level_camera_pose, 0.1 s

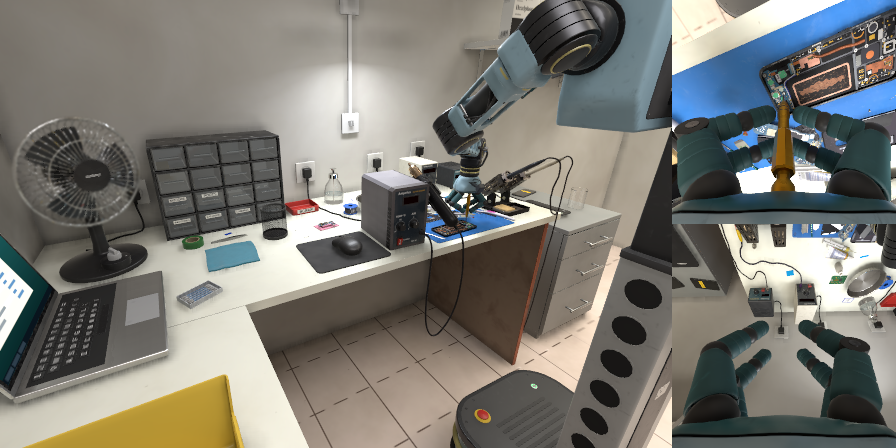R 588 43 1202, -26 82 51, -89 0 -45, 30, tips 18 -23 131, 19 23 131, -19 23 131, -19 -23 131. L 429 425 1091, 0 100 0, -99 0 -11, 14, tips 19 15 109, 19 -15 109, -19 -10 108, -19 10 108. Base. Camera 1214, -1 39 92, 100 2 0
R647511551474582551411500455030t500500500i500500500m500500500r500500500 L607606523500600500401500489014t500500500i500500500m500500500r500500500 B500500500

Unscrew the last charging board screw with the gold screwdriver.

Rm500501500r500499500 L611607522500600500414500552013m500497500r500504501
